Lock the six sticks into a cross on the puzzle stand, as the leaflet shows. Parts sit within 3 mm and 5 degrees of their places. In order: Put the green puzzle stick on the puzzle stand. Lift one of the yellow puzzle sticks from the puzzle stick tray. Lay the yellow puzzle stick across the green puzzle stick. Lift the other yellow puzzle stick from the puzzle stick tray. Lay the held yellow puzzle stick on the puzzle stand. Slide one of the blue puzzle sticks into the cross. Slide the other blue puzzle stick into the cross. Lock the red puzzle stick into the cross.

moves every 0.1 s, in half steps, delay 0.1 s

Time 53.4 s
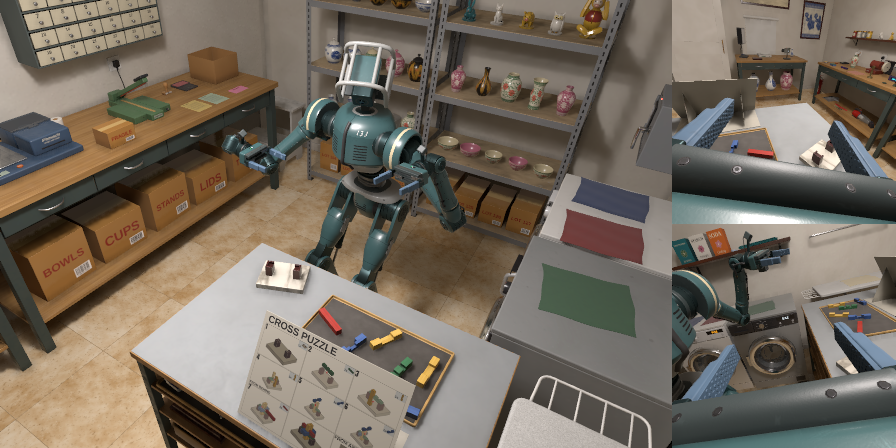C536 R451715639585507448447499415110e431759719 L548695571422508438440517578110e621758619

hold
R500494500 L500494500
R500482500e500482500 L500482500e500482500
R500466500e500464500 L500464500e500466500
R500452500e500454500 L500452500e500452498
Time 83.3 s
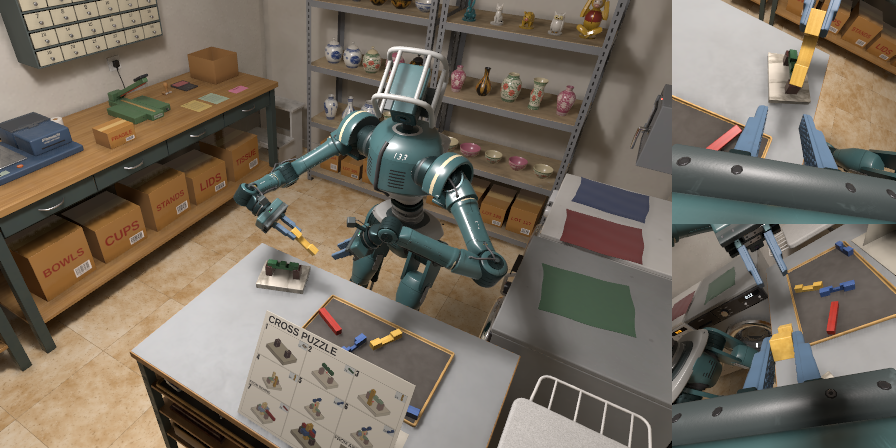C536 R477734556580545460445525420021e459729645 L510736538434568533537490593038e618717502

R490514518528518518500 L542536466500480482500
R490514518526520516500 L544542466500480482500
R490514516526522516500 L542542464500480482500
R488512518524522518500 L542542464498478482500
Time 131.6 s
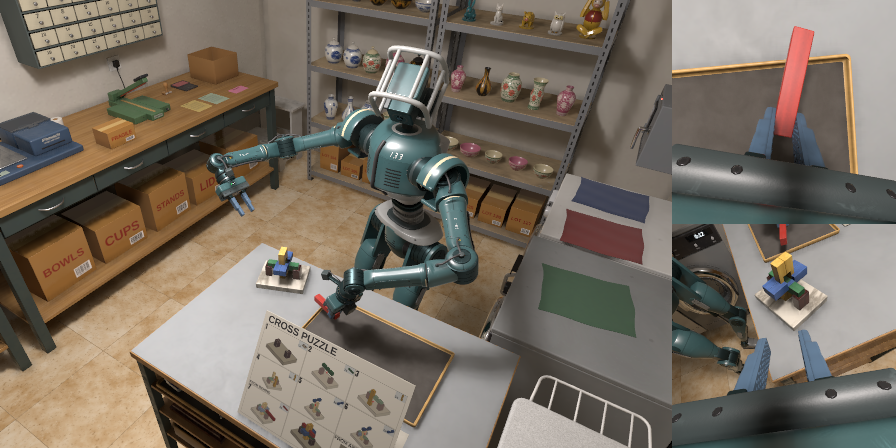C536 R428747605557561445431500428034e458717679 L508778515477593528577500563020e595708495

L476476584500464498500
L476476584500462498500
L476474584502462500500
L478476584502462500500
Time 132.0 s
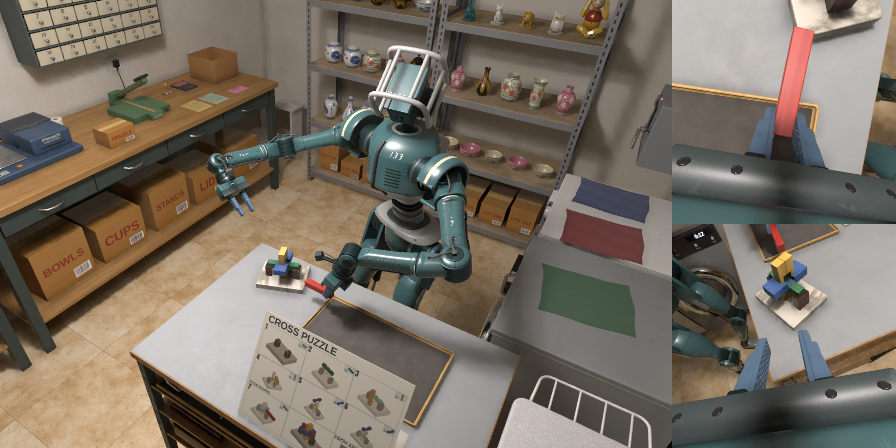C536 R428747605557561445431500428034e458717678 L503772532471594520558500582020e590707495

L476476584502462502500
L476476584502462502500
L478476582502464502500
L480480576502466502500
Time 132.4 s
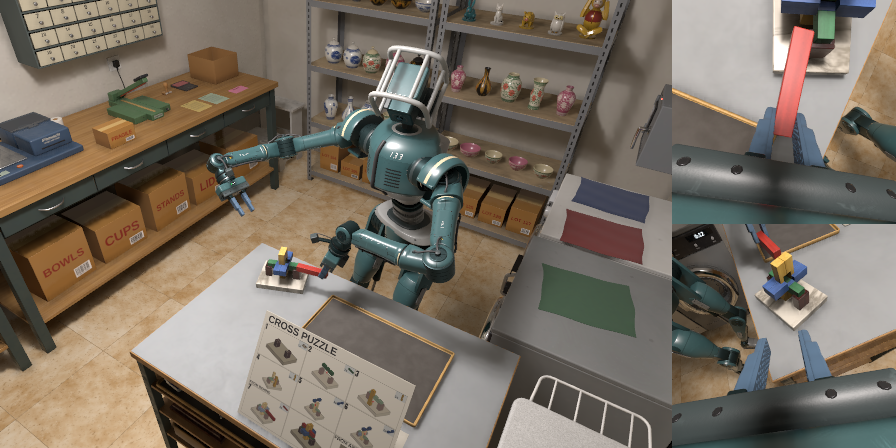C536 R428747605557561445431500428034e458717678 L498767550465593512534500594020e579709497

L484494558502472502500
L488508538502480502500
L494516520
L498516506
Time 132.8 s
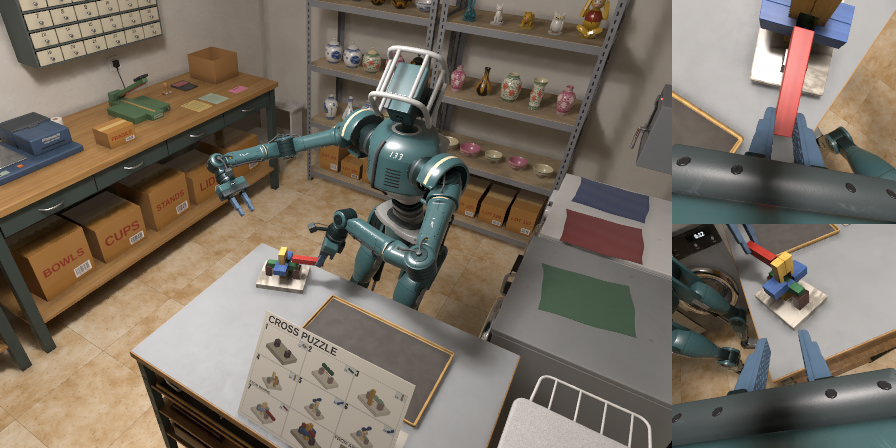C536 R428747605557561445431500428034e458717678 L495766561462592506517500599020e568713501

hold
hold
hold
L498504500
L494508502
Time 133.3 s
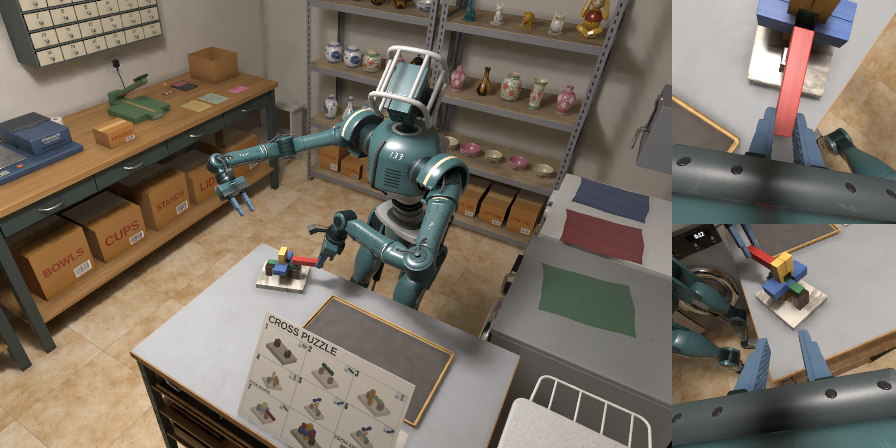C536 R428747605557561445431500428034e458717679 L495768561462592506517500599020e567715502

L490512504498500500500
L486514504
L484510504
L484504504500502500500
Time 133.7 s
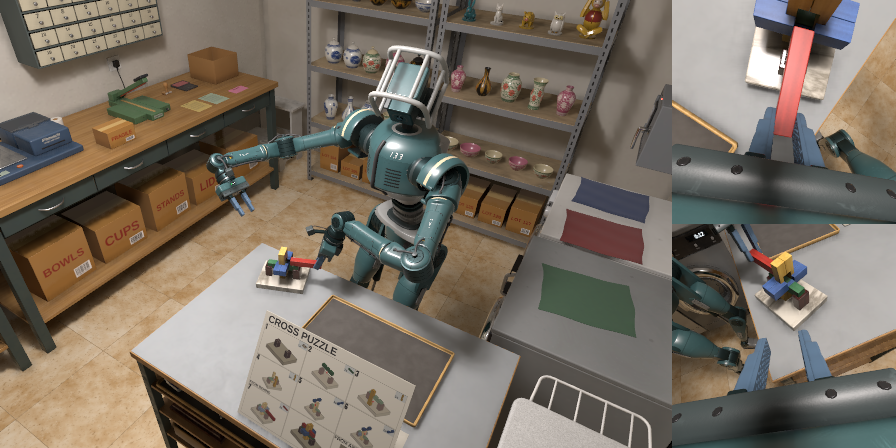C536 R428747605557561445431500428034e458717679 L493770561462592506517501599020e565716503

L482502504
L480502502e482492506
L478502504
L474502504
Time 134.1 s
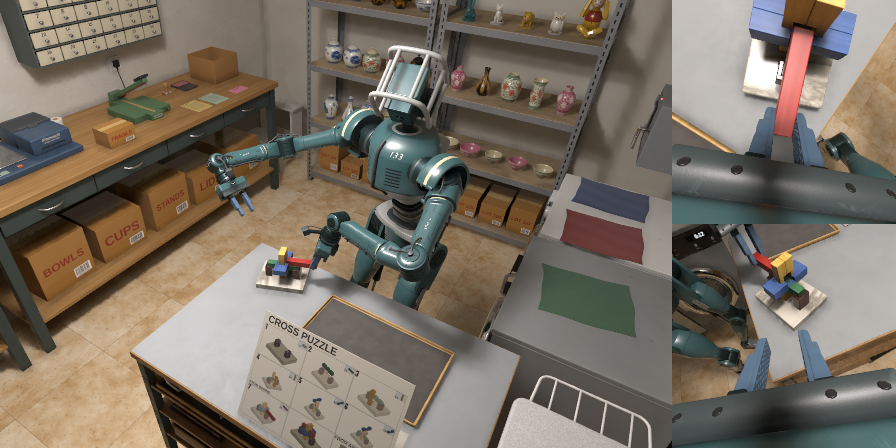C536 R428747605557562445431500428034e458717679 L489771562462592506518501598020e563716504

L472502506
L472502504
L470502504
L470502504
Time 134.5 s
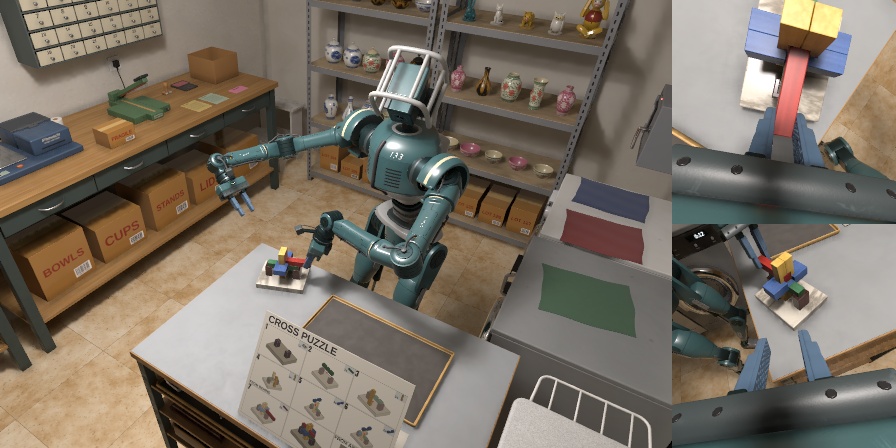C536 R428747605557562445431500428034e458717679 L484771563462592506517501598020e558715507

L470502506
L470502506
L472502504
L476502504
